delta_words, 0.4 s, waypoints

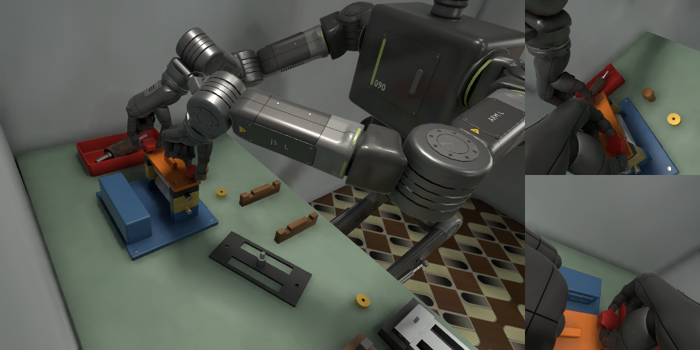R -189 405 608, 0 100 0, -96 0 -29, 14, tips 14 27 124, 15 68 125, 7 45 62, -10 42 57, -22 41 51. L -83 404 534, 0 100 0, 58 0 -81, 14, tips 16 -27 124, 15 -67 125, 7 -44 63, -10 -42 57, -22 -41 51. Base. Camera 544, 9 60 80, 99 -14 0

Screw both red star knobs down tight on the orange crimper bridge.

R right 0 ccw 19 open 3t500497500i500503500m500500501r501500500l501499501 L left 1 near 1 ccw 20 open 3t500502500i499497500m500501501r501500500l501501500 B500500500
